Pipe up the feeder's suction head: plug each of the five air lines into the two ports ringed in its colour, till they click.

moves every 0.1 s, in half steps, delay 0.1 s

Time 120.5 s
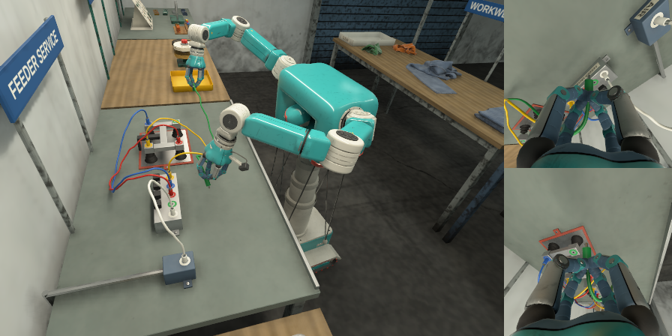C539 R443641561489596473564486425001t500496618i505500618m500510621r489500621e490598636 L475649416463593494525504403000t500504617i505500617m500490621r489500621e565607401

R457506457470508502500 L436502503519484525500
R459516456470508502500 L437510504519484525500
R464526457469506503500 L442520505519482525500
R469536460469506503500 L447532504519482525500
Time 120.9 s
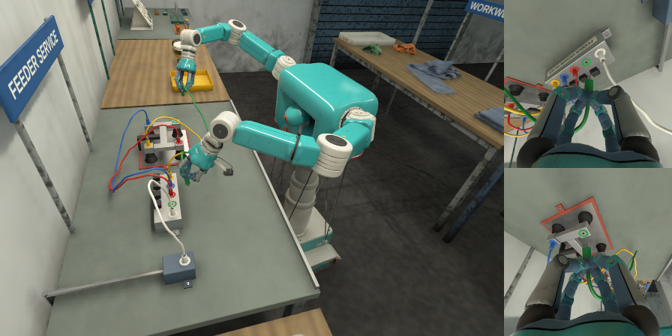C539 R433643550486587453560470426000t500496618i505500618m500509621r489500622e486601634 L460651417447585502535524409000t500504617i505500617m500491621r489500621e560612403

R474544463470506502500 L457546503519482525500
R480550465470506502500 L468554501519482525500
R485550471472506503500 L482556502521484523500e513538487
R493546478474506502500e495530504 L491552503517486521500e514534490
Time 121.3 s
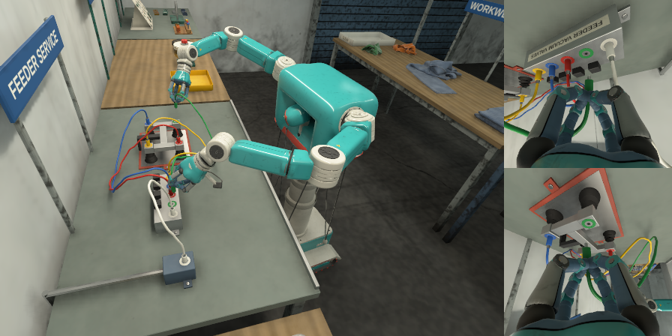C539 R428652543483576437558456432000t500496618i505500618m500509621r489500622e483609633 L451660418434575505540541418000t500504617i505500617m500490621r489500621e558622402

R497534486484504502500 L497536501510492514500
R499518490492502502500 L502518501504496508500
L503510499
hold
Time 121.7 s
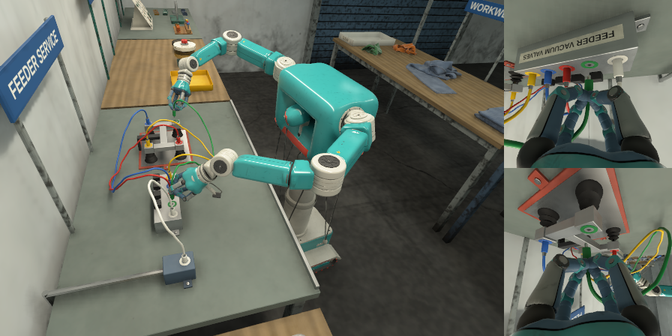C539 R426661538480566428556447436000t500496618i505500618m500509621r489500622e482614634 L450669418425566506541553426000t500504617i505500617m500490621r489500621e561627401

L502496501i470500473
Ri474500478
R502498501
Li470500472m500535464
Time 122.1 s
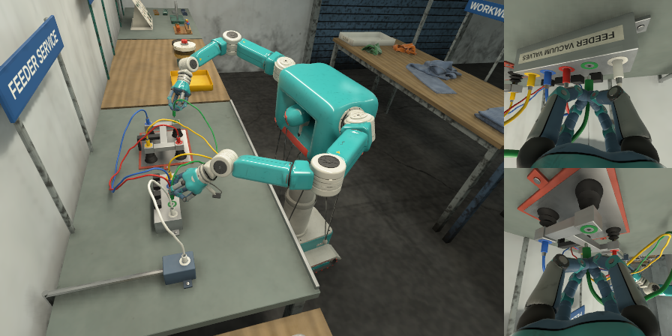C539 R426661538481566428556447436000t500496618i505500618m500509621r489500622e482614634 L450670418425566506541553425000t500504617i505500617m500490621r489500621e561628401

Rt500514489
hold
hold
hold
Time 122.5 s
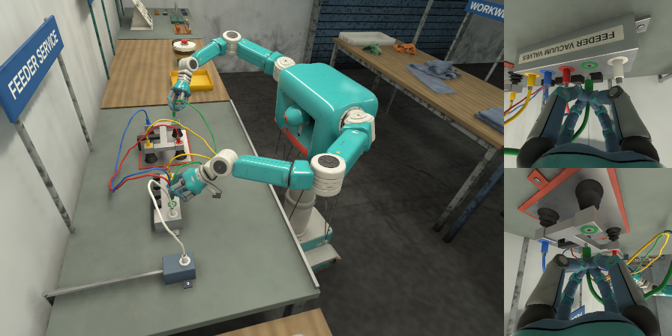C539 R426661538481566428556447436000t500496618i505500618m500509621r489500622e482614634 L450669418425566506541553425000t500504617i505500617m500490621r489500621e561628401

hold
R503500502499500497500 L500500500503500499500
R503504502499500494500 L498502499504500498500
R503510502500500493500 L498508499505500496500
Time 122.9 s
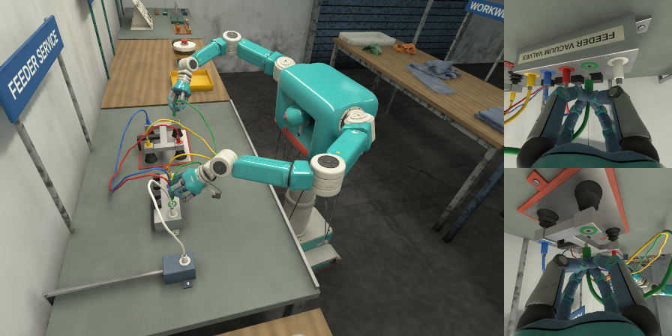C539 R427661539482567428555446436000t500496618i505500618m500509621r489500622e482614634 L450670418426567507541553426000t500504617i505500617m500490621r489500621e560628401

R505514503499500490500 L498510499504500493500
R503512502498500492500 L498508499503500495500
R502508501499500494500 L500504500504500498500
hold
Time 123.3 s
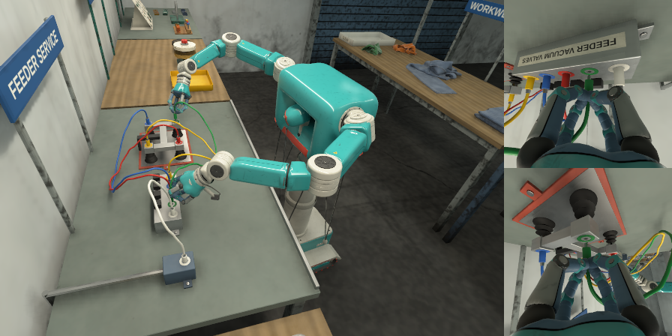C539 R427665539486567427552443437000t500496618i505500618m500509621r489500622e482616633 L449672417428569509543554428000t500504617i505500617m500490621r489500621e559629402

hold
hold
R502498504
R502500504
R503504502 L502502501
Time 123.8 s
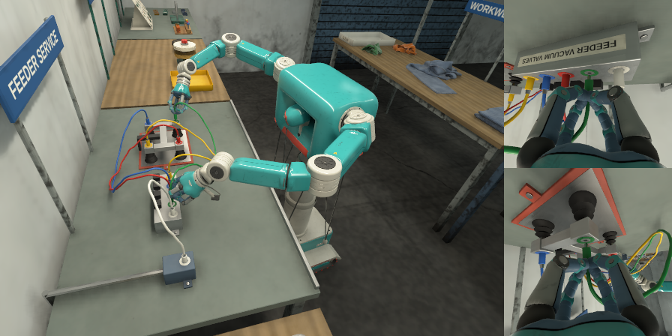C539 R427665539486567427552442437000t500496618i505500618m500509621r489500622e481617633 L449673417428569509543554428000t500504617i505500617m500490621r489500621e559629402

R502508501 L502508501
R502512501 L502512501
R502516501 L502514501
R502520501t500517487i471500474m500466468r536500468 L502520501
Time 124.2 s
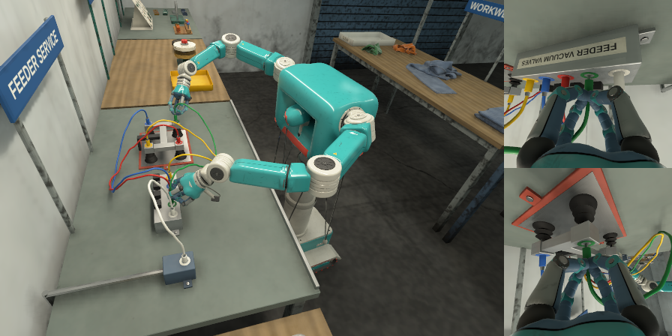C539 R427667539486567427552442437000t500496618i505500618m500510621r489500622e481617633 L449674417428569509543555428000t500504617i505500617m500490621r489500621e559630402

R502526501t500519484i469500469m500463463r538500463 L502526501
R503530499t500520483i468500468m500463462r539500462 L502530501
R503532499 L500532500
R503528499 L500532500
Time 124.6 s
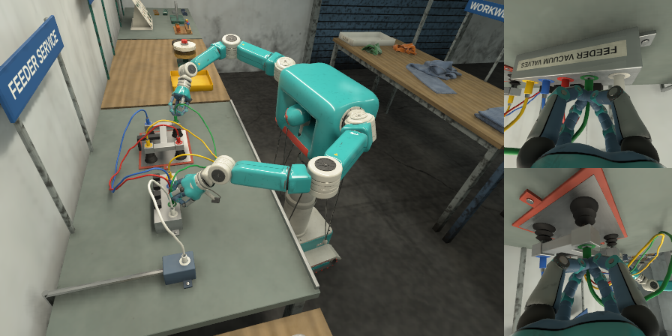C539 R427668539485566426552442437000t500496618i505500618m500509622r489500622e481619633 L449675417427567509542555428000t500504617i505500617m500490621r489500621e559631402

L500528500
hold
R502524501 L500522500
R502516501 L500514500
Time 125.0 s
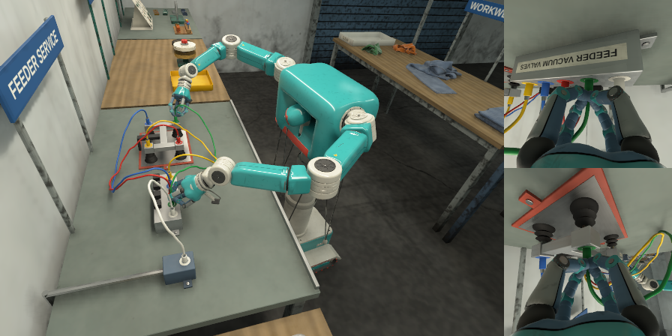C539 R427669539484565426553442438000t500496618i505500618m500509622r489500622e481619633 L449676417427567509542556428000t500504617i505500617m500490621r489500621e559632402

R502508501 L500508500
Rr539500461 L502506501
L502506501
hold
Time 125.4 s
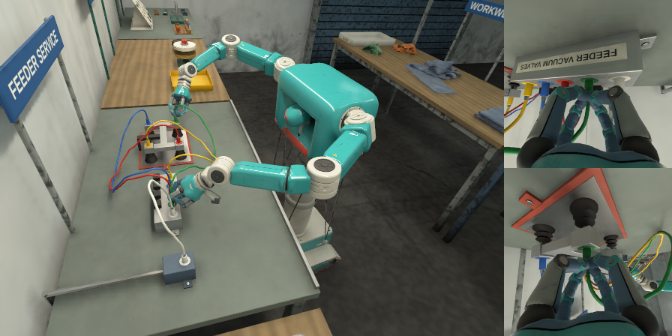C539 R427668539485566427552442437000t500496618i505500618m500509622r489500622e481619633 L449676417428568509543555428000t500504617i505500617m500490621r489500621e559632402

hold
R503500502 L502500501
R503496502 L502494501
R502494501
L502492501
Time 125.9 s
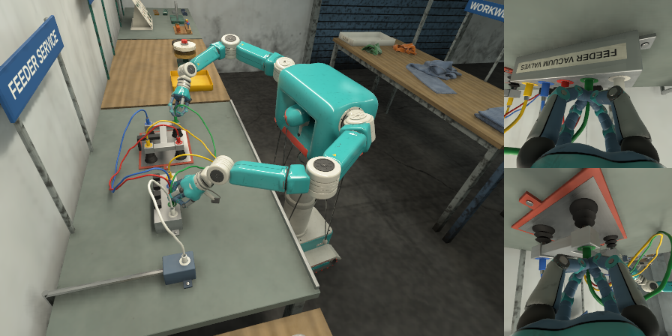C539 R427668539486567427552442437000t500496618i505500618m500509622r489500622e481618633 L449676417428569509543554428000t500504617i505500617m500490621r489500621e559631402

hold
hold
R504498501t500517486i471500473m500466467r536500467 L502496501t500484487i473500476m500533469r535500468
R504500501t500504496i486500490m500481485r521500485 L502500501t500497497i488500492m500518486r520500486
Rt500488504i508500502m500504499r498500499 Lt500512504i509500503m500496499r498500499
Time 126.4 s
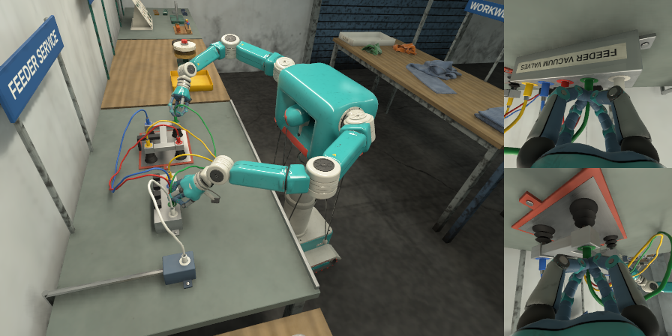C539 R427668539486567427552442437000t500496618i505500618m500509622r489500622e481618633 L449676417428569509543554428000t500504617i505500617m500490621r489500621e559631402

R503498502t500486506i513500505m500509502r493500502 L503498502t500515506i514500506m500490502r492500502
R503486507t500482505i519500505m500517502r485500502 L509484501t500518505i519500505m500483502r484500502
R504470515t500492502i511500503m500512502r489500502 L518466498t500509503i511500504m500486503r488500503
R510452525t500490500i512500501m500513500r488500500 L534446496t500510501i512500501m500488501r488500501
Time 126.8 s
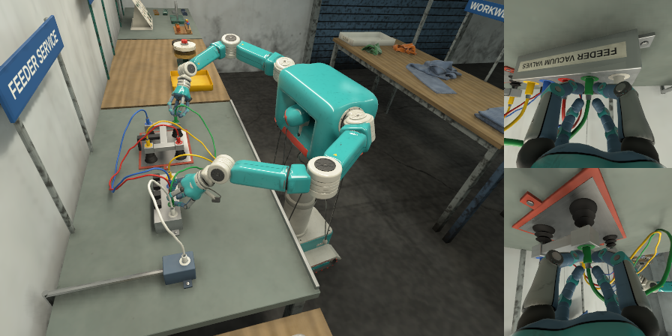C539 R427667540486567427552442437028t500479623i519500623m500520623r480500623e482618634 L450674417428569509543555428028t500521623i519500622m500479622r479500623e559631401

R515436536t500497500i504500500m500503500r497500500 L545430497t500504500i506500500m500496500r496500500
R523424542t500492500i509500500m500506500r494500500 L555418496t500507500i508500500m500495500r495500500
R531422544t500496500i505500500m500502500r497500500 L562414498t500504500i505500500m500498500r497500500e556448477
R539422543t500493500i508500500m500507500r493500500 L566414498t500507500i507500500m500494500r494500500
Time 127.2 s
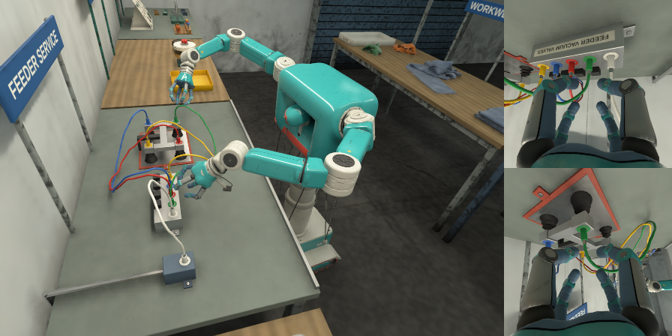C539 R431653548486567427552442437043t500472623i527500623m500528623r472500623e487612640 L460659416428569509543555428044t500528623i528500623m500471623r471500623e568623397

R546426543t500497500i504500500m500503500r497500500 L569418500t500504500i504500500m500496500r496500500
R553430540t500493500i507500500m500507500r493500500 L571418501t500506500i506500500m500494500r494500500
R561436538t500496500i504500500m500504500r496500500 L575422502
R563446535t500493500i507500500m500507500r493500500 L573430503t500506500i506500500m500494500r494500500
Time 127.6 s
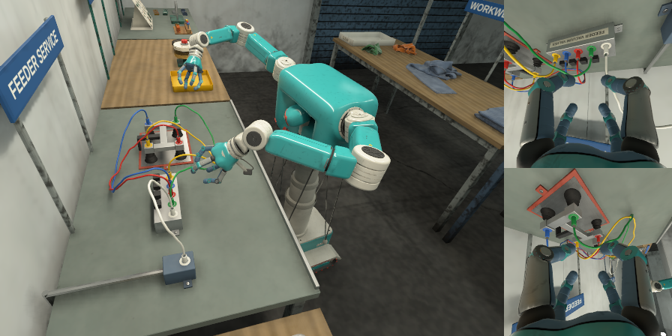C539 R441638557486567427552442437055t500466623i534500623m500534623r466500623e497606649 L475641416428569509543554428055t500535623i534500623m500466623r466500623e581613393

R561456528t500497500i504500500m500504500r496500500 L567440504t500503500m500496500r496500500
R546472518t500497500i504500500m500504500r496500500 L549458502t500503500i504500500m500496500r497500500
R528484512 L531476501m500498500r498500500
R513492506 L513488502
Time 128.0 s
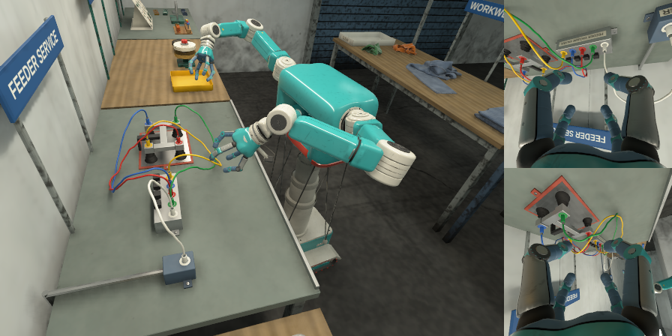C539 R452630563486567427552443437063t500462623i538500623m500538623r462500623e508604655 L487631417428569509543554428064t500539623i539500623m500462623r462500623e594607391

Rt500499500 L504494501
hold
hold
hold
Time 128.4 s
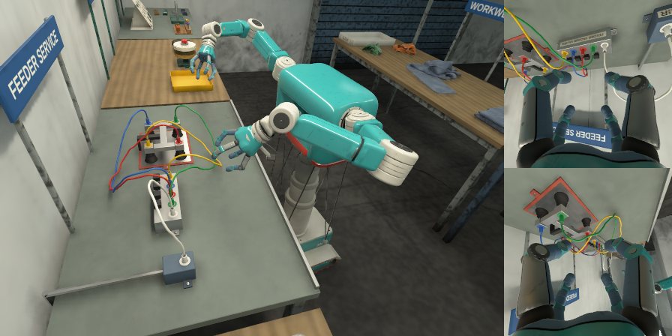C539 R453629563486567427552442437066t500460623i540500623m500540623r461500623e509603656 L489629417428569509543554428066t500540623i540500623m500461623r461500623e595607391

hold
L500498500
hold
hold
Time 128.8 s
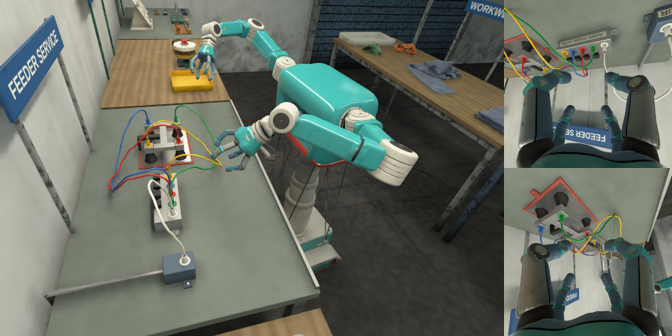C539 R453629563486567427552442437066t500460623i540500623m500540623r461500623e509603656 L489629417428569509543554428066t500540623i540500623m500461623r461500623e595607391

hold
hold
hold
hold
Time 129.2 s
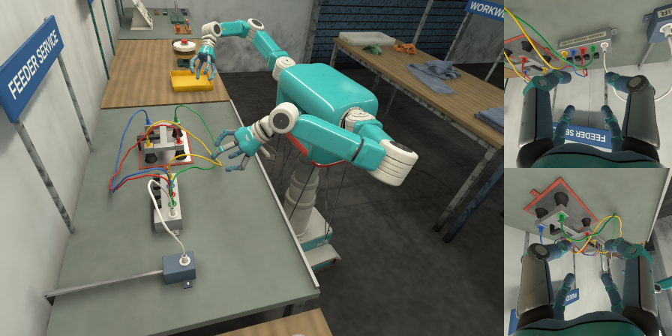C539 R453629563486567427552442437066t500460623i540500623m500540623r461500623e509604656 L489629417428569509543554428066t500540623i540500623m500461623r461500623e595607391

done
